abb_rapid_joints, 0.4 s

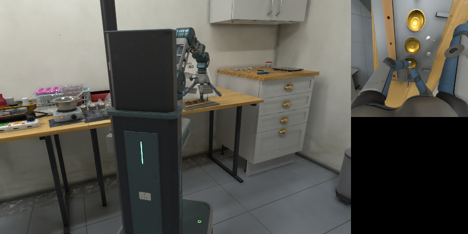R joints -2 16 27 95 0 58 -19, 627 -95 47, 0 0 -100, 100 9 0, 9, tips 0 -14 158, 123 0 139, 0 14 157, -124 0 138. Torso joints 450. Base. Camera -870 -289 391, 92 24 -31, 24 -97 -2
MoveAbsJ [-2.1,16.2,27.0,94.7,-0.1,58.3,-19.3], vmax, fine, tool0;
g_MoveTo 9.2;
Set_thumb [0.0,-14.2,157.6];
Set_index [123.3,0.0,138.8];
Set_middle [0.0,14.0,157.4];
Set_ring [-123.7,0.0,138.4];
Set_torso [449.7];
Set_base [0.0,0.0,0.0];

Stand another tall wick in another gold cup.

MoveAbsJ [-2.0,15.4,25.8,93.3,0.0,60.9,-20.9], vmax, fine, tool0;
g_MoveTo 9.3;
Set_index [123.6,0.0,138.4];
Set_middle [0.0,14.6,157.6];
Set_ring [-124.0,0.0,138.1];
Set_base [0.1,0.0,0.0];
